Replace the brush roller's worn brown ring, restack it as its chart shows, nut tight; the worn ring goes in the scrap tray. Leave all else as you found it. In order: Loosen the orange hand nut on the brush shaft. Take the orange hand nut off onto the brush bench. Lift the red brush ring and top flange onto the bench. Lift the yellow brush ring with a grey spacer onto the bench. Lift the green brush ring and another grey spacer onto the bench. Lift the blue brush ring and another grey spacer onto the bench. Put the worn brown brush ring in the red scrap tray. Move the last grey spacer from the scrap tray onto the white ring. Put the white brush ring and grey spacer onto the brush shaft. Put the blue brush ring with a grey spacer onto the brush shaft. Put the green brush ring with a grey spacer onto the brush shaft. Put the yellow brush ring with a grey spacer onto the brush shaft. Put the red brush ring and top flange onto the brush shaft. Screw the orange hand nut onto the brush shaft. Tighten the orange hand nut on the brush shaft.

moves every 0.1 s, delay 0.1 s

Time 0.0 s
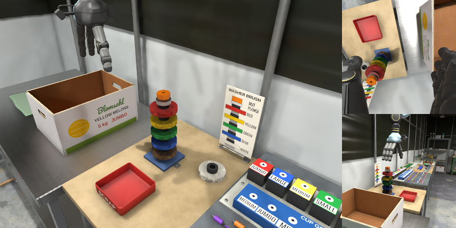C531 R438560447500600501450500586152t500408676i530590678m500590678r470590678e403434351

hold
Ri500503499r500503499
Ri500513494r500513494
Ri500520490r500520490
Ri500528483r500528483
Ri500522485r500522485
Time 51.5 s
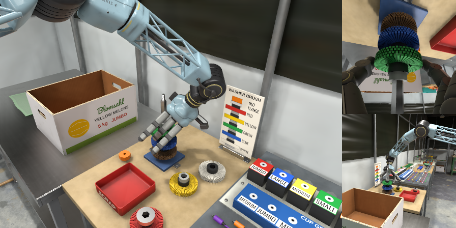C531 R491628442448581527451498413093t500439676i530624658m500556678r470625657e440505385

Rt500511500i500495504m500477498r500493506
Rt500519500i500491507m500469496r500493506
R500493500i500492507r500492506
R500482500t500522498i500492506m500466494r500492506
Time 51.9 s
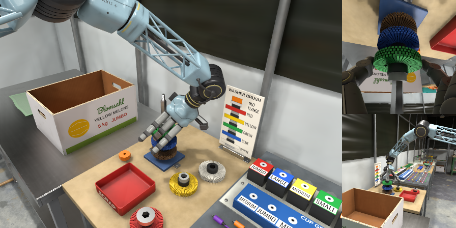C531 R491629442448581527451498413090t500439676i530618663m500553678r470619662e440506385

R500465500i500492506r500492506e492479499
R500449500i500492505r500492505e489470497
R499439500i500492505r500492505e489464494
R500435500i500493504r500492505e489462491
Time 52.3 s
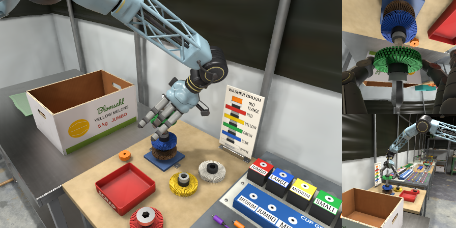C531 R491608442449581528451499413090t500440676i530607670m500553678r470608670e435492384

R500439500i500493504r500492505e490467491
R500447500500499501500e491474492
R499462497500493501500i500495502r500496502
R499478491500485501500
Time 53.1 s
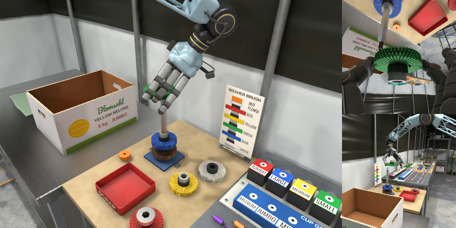C531 R488583429442581505491499400090t500440676i530596676m500553678r470598675e433481380

R489511446499461501500e487496507
R490520451499461501500
R491527456499460500500
R492533461499460499500
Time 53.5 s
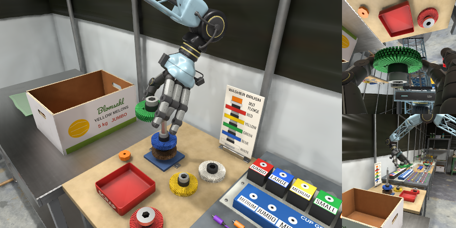C531 R484589406449581472547500412090t500440676i530595676m500553678r470594676e428478381

R493539465498461499500
R494543468499461499500
R494546470499460499500
R493547470499460499500
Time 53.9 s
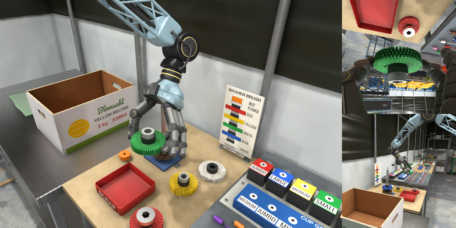C531 R482609389477581446591499459090t500440676i530595676m500553678r470594676e417478388

R493548470500461499500
R493548468500461499500
R492546468500461499500
R491545471500462499500
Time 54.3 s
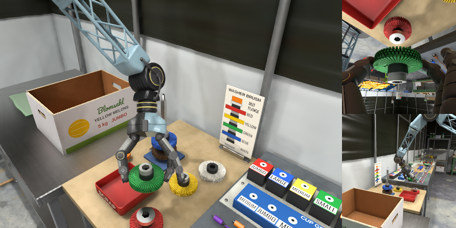C531 R480627377506581441600499509090t500440676i530595676m500553678r470594676e410479393

R492542477500468499500
R495537486501476500500
R497529494501486500500
R499520498500494499500
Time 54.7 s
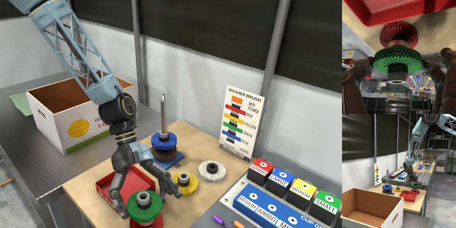C531 R478644369529581449587499549090t500440676i530595677m500553678r470594676e400486400

R499511499
R500504499
hold
hold
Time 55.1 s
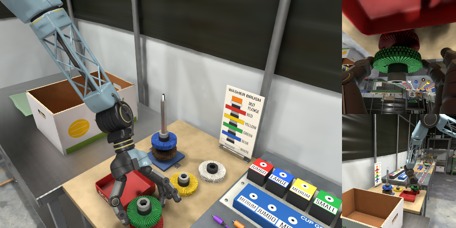C531 R478649369532581450586498552090t500440676i530595677m500553678r470594676e399492403

R499500500
hold
Rt500516500m500474497
Rt500505500m500491500
R500499500t500499500m500501500
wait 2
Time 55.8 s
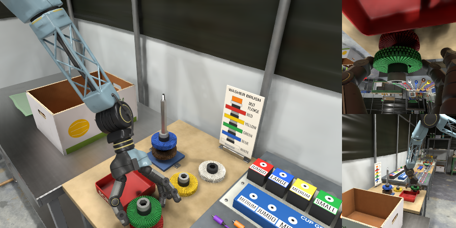C531 R478649369532581450586498551092t500438676i530595677m500554678r470594676e399492403

Rt500499500m500501500
Rt500496501i500504498m500503500r500504498
Rt500494501m500504500
R500498501t500496501
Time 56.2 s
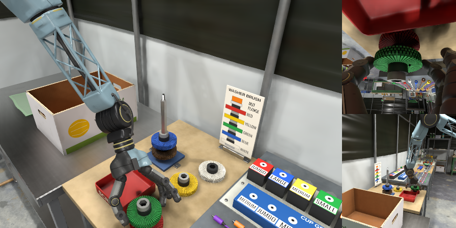C531 R478648369532581450586498551096t500437676i530595676m500557678r470594676e399491403

R497491505t500495500i500514492m500505500r500512494
R495482512t500496500i500519489m500507500r500520488
R496469521t500496499i500519488r500520488
R502459530i500514489
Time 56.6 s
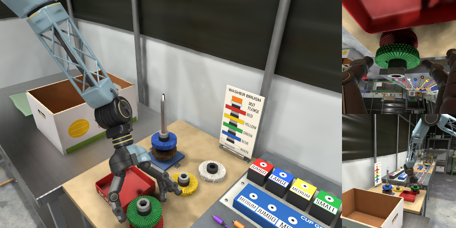C531 R476643373532581450586498552109t500430677i530613667m500563678r470611667e395485401

R512455536t500500499i500507494r500509494
R521455540r500506495
R528457542500499501500t500502500i500505496
R531459543t500502500i500505496
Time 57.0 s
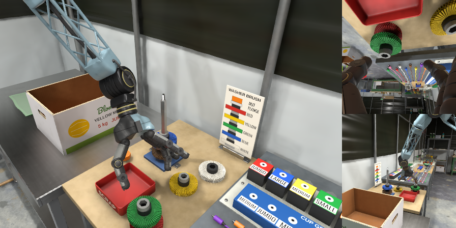C531 R481626387532581450586498552113t500429676i530619662m500565678r470622659e395476397

R531461543500499500500t500502500i500505496
R529462546500498499500r500501499
R525466550500495499500
R519472553500494500500
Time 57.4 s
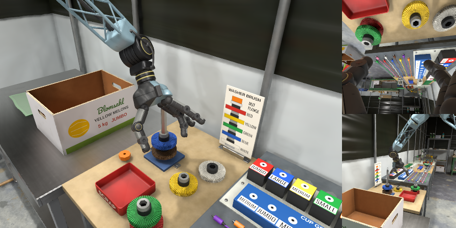C531 R494608406532581451585498553111t500431676i530623658m500565678r470624657e400473393

R508486552500492500500
R496501550500489499500
R484521545500487499500
R478538539500485499500
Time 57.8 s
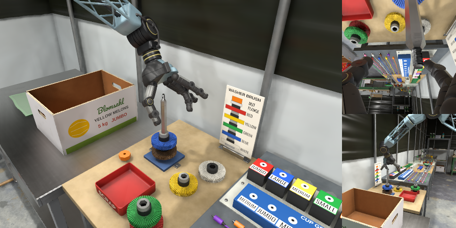C531 R497602431539581456576498565111t500431676i530624657m500565678r470625657e399481398

R477552530500485500500
R478557524500485500500
R482555517501484500500
R487549511501485500500t500502500m500499500
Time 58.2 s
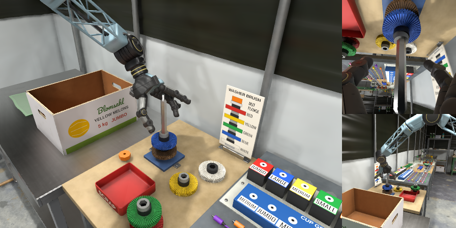C531 R489621443547581464562499578111t500431676i530624657m500565678r470625657e395490404

R497537502501490500500t500505500m500495500
R506527496501494500500t500508500m500492500
R510518494t500511500m500489500
R508512495t500509500m500489500
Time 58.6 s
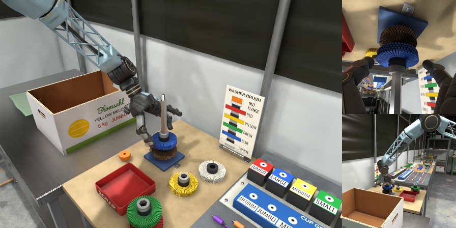C531 R488639445552581472549499587100t500436676i530624657m500560678r470625657e394501408

Rt500496500m500495500
R501502499t500499501m500496500
Rt500508501i500496503m500485499r500495505
Rt500518500i500493506m500473496r500493506
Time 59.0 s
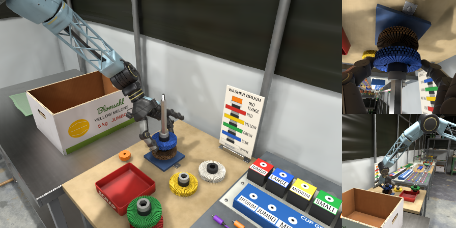C531 R489641444552581473549498587095t500436676i530624657m500555678r470625657e394501408

R500498500t500520499i500493506m500470495r500493506
R500489500t500522499i500492506m500466494r500492506
R500476500t500523498i500492506r500492506
R500459499i500492506r500492506
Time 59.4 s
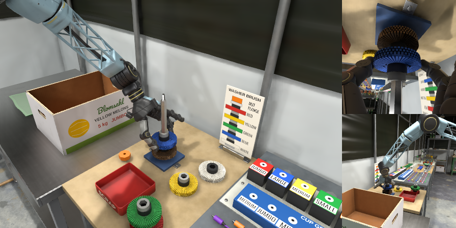C531 R489638444552581473549498587090t500438676i530615665m500552678r470616664e394498407

R500445499i500492505r500492505
R500437500i500492505r500492505
R500435500t500522499i500494504r500492505
R500435500i500493504m500467495r500492504
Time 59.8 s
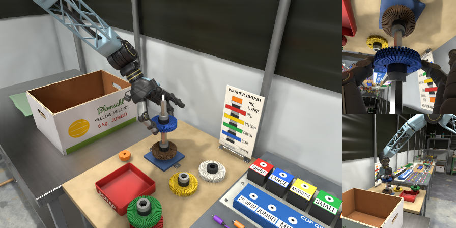C531 R489614444552581473548498588090t500439676i530606671m500552678r470606671e391479399

R500437499
R500446499i500498501r500496502
R502458497i500498501r500495502
R509474486
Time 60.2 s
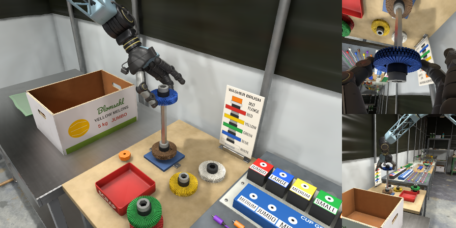C531 R489590444552581473548498588090t500439676i530600674m500552678r470599674e390467392

R518487473
R526499459
R529511451
R526527453i500499500m500466494
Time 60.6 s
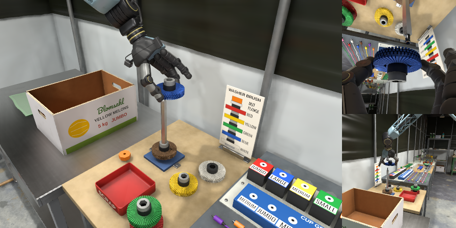C531 R496584433552581473548498587090t500439676i530599675m500552678r470595676e392460387

R521542461
R515553471i500498500
R510558477i500497501
R506560481
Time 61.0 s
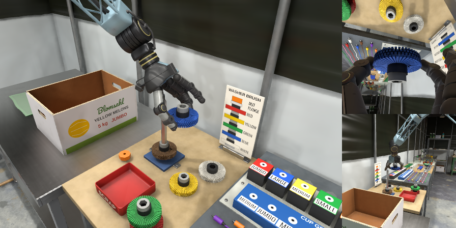C531 R506604415552581472549499587090t500439676i530597675m500552678r470595676e400469390

R503562484
R500563487
R498561489
R498551493
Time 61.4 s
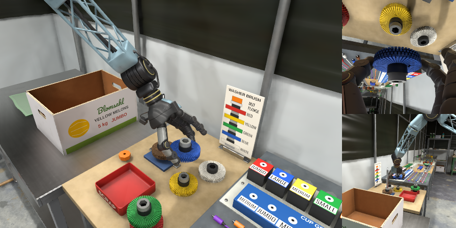C531 R507628409552581472549499587090t500439676i530596676m500552678r470595676e403483397

R499540497
R500526499
R500516499
R499507500
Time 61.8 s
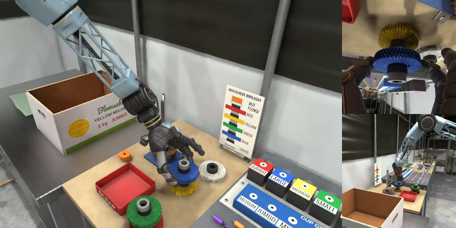C531 R507646407552581472549499587090t500439676i530596676m500552678r470595676e405498403

hold
hold
hold
Rt500517500i500499500m500474497
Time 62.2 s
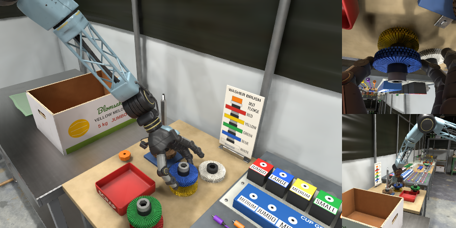C531 R507648407552581473549498587090t500439676i530596676m500552678r470595676e405499404

R501498500t500506500m500491500
Rt500499500i500501500m500501500
Ri500501500
Rt500499500
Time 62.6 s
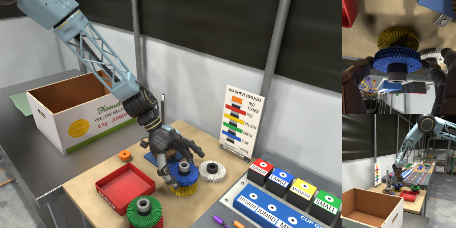C531 R507648407552581473549498587093t500437676i530596676m500554678r470595676e405499403

Rt500499500m500499500
Rt500497501m500502500
R499499500t500496501m500503500
R494492503m500503500
R490483504t500496500i500511494m500504500r500511494
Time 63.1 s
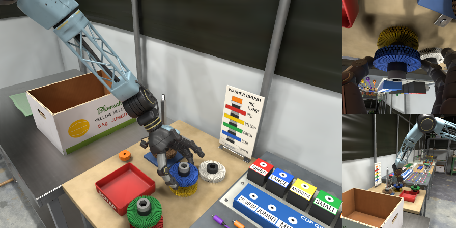C531 R507648407552581473549498587098t500434677i530596676m500556678r470595676e405499404

R491474501500498500500t500495499i500517491m500507500r500517491
R495466496500496500500t500493499i500527482m500498500r500528482
R500452490500495500500t500497499m500492500r500521485
R503441486500495500500t500503500m500488500
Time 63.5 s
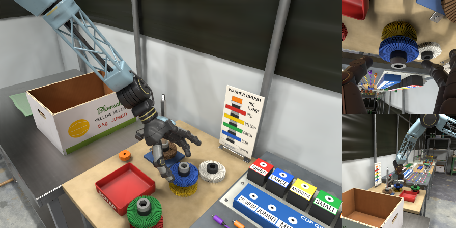C531 R503637407553581475546498589108t500429676i530613667m500561678r470612667e400489401

R505436485500495500500t500507500m500489500
R506435487500496500500t500510500m500489500
R506435491500497500500t500511500m500489500
R507435495499497500500t500512500m500495500
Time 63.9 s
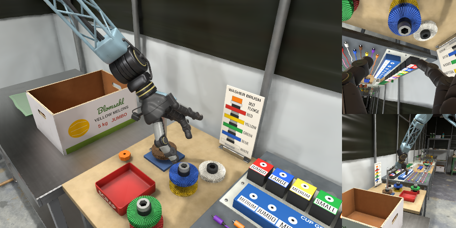C531 R505610402555581480538497592091t500433676i530624657m500547678r470620661e397466389

R507435502499497500500t500512500m500495500
R507438510500498500500t500511500m500497500
R506448523500498500500t500510500m500497500
R506462537t500510500
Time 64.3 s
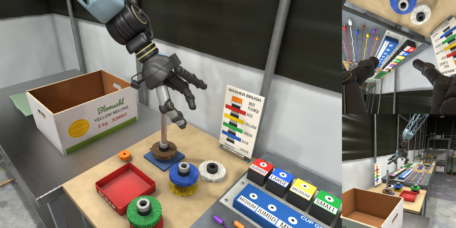C531 R508582403556581482534497594071t500446676i530624657m500540678r470620661e395447373

R504482553t500511500
R501498563t500502499m500495499r500504496
R498511565499501500500t500507499i500495504m500486497r500502498
R496520564t500502500i500501499m500501500r500505496
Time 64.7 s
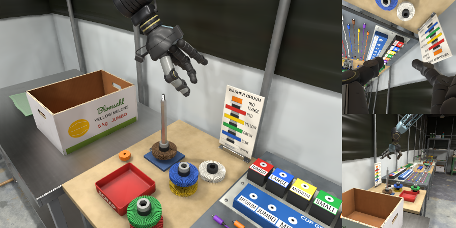C531 R510571424556581483533498594058t500456676i530624657m500538678r470620661e397449375

R493526561i500501499m500501500
R490530558501501499500t500502500m500507501r500505496
R485534555r500504496
R480537551r500502498
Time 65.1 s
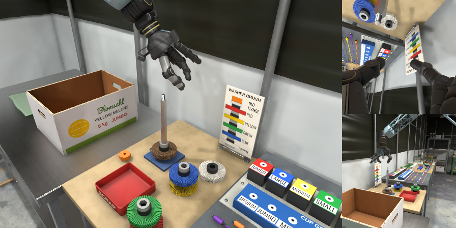C531 R507582450555581480535499594054t500458676i530624657m500535677r470622659e400468390

R472539541
R464539528
R456536508501498500500
R453534489501496500500
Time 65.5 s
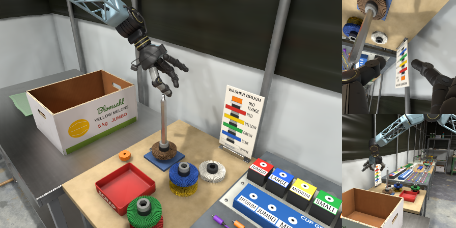C531 R495599468555581480535498593054t500459676i530624657m500537678r470624657e396485401

R458535471501495500500
R468539461500496500500
R485546459500496500500
R501551463500496500500
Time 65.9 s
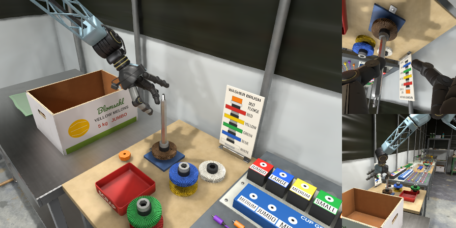C531 R477615459557581485530497595054t500459676i530624657m500537678r470624657e383482403

R515553470500497501500
R525551478500497501500
R525541487
R519529493500499500500t500501500m500499500
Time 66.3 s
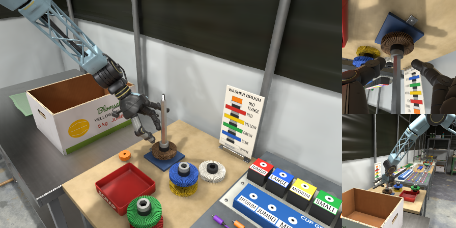C531 R482638446558581488524497597054t500459676i530624657m500537678r470624657e384493407

R513518496t500505500m500496500
R508512497t500508500m500492500
R504505499t500511500m500490500
Rt500512500m500489500
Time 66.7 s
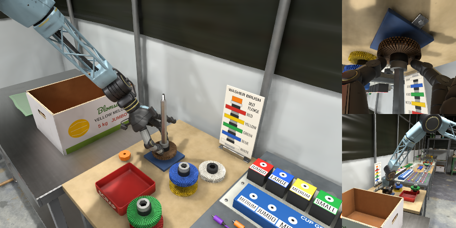C531 R488647443558581488524498597047t500462676i530624657m500533678r470624657e389501409

Rt500512500m500489501
Rt500505500m500499500
Rt500505498i500497502m500490497r500497503
Rt500512495i500493506m500479491r500493506
